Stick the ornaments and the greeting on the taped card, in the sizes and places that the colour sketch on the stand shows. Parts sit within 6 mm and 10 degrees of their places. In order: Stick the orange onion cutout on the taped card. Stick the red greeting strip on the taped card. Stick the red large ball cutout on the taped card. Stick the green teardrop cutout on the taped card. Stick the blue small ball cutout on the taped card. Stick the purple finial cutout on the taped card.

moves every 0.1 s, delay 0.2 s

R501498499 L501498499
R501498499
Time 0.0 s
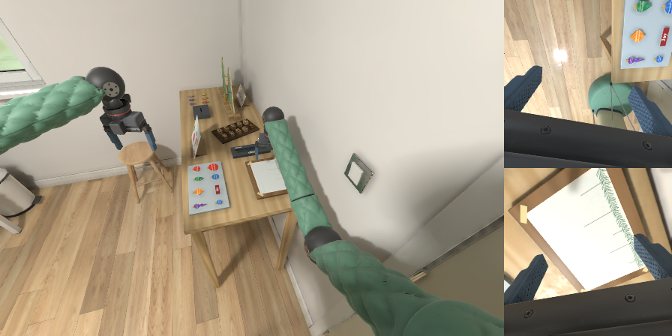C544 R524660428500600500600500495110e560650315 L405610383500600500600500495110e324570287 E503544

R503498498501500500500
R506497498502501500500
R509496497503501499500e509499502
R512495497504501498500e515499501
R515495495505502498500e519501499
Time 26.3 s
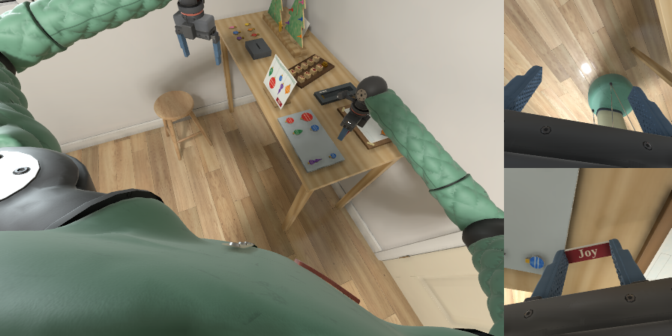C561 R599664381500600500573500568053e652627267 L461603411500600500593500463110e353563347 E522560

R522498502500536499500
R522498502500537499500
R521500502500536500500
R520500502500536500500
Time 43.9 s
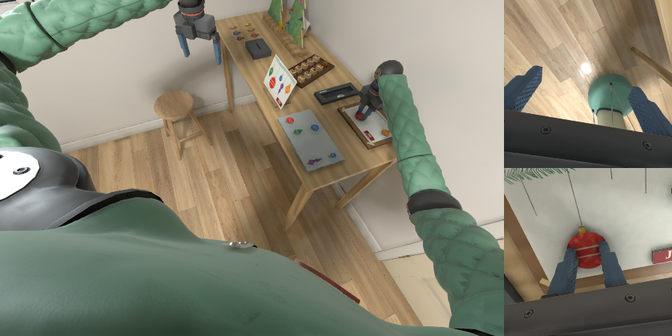C561 R627672414500600500534500406028e627633288 L461603412500600500593500463110e354564347 E522560

R481483492501482500500
R477485490500476500500
R474489491500470501500
R475491492500468500500
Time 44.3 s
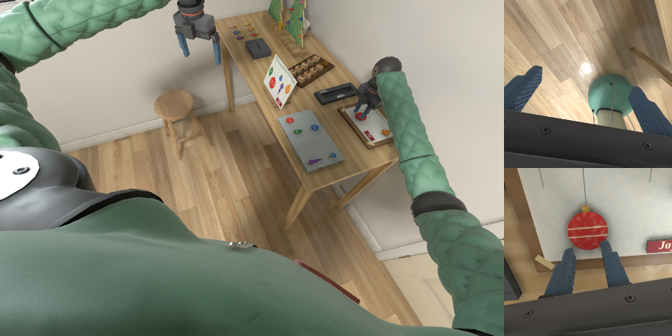C561 R621667412500600501552500414040e629632286 L461603411500600500593500463110e353563347 E522560

R474493491500467500500
R472493490500466500500
R473495490499466501500
R473495490499466500500
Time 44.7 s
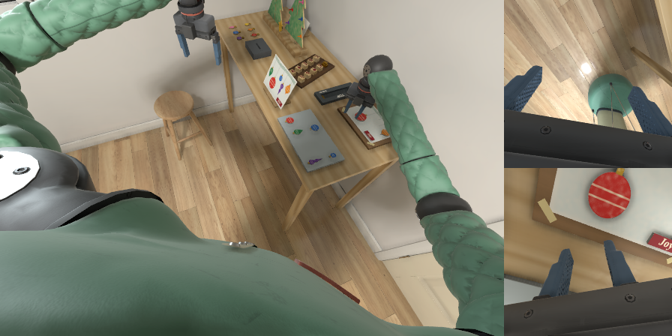C561 R610664408500600501584500446041e631631285 L461603411500600500593500463110e353563347 E522560

R473496490500466500500
R473496490500466501500
R474497491500467501500e503491507
R472497491500466500500
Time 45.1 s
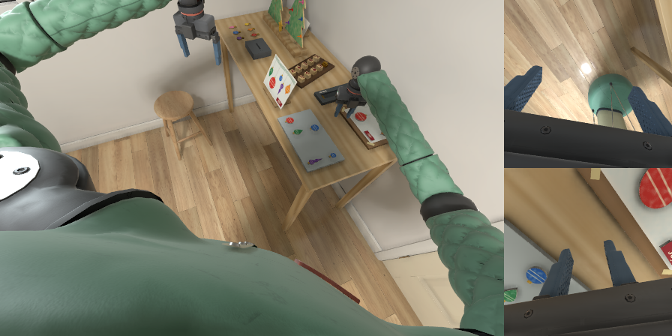C561 R599663405500600500600500492041e634630285 L461603411500600500593500463110e353563347 E522560

R473498491500467500500
R472497490500466501500
R473498490500467501500
R472498490500466500500
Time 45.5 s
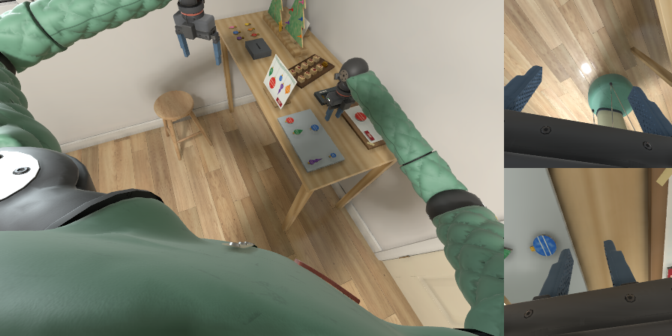C561 R587663402500600500592500539041e636627286 L461603411500600500593500463110e353563347 E522560

R473499490500466500500
R472499490500466500500
R473500491500467500500
R473499491500467500500
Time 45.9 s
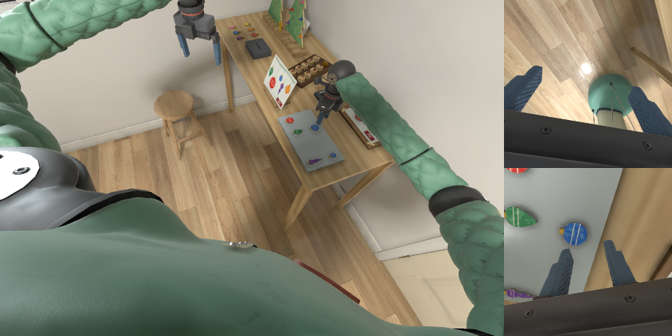C561 R576663398500600500563500578041e637624287 L461603411500600500593500463110e353563347 E522560

R473500490500466501500
R474500490500467501500
R473501490500468500500
R473501490500469500500
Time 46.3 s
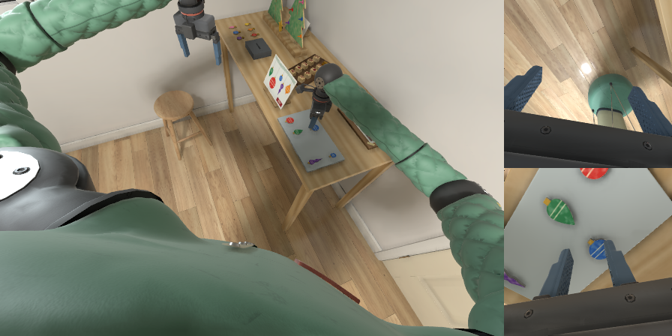C561 R565663394500600500520500598041e637622290 L461603411500600500593500463110e353563347 E522560

R476502492500473500500
R481502494500478501500
R487502495500484501500
R494501496500488500500
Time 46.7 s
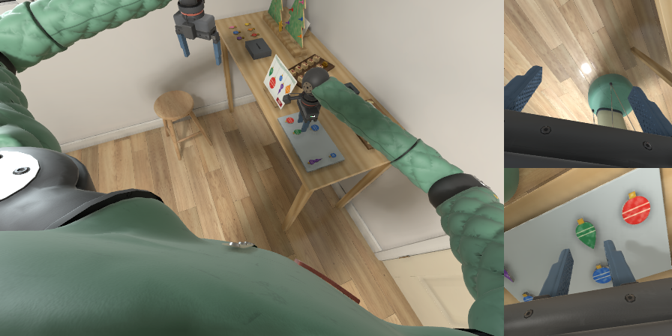C561 R554664391500600500479500598041e636619294 L461603411500600500593500463110e354563347 E522560

hold
R500499498500498500500
hold
hold
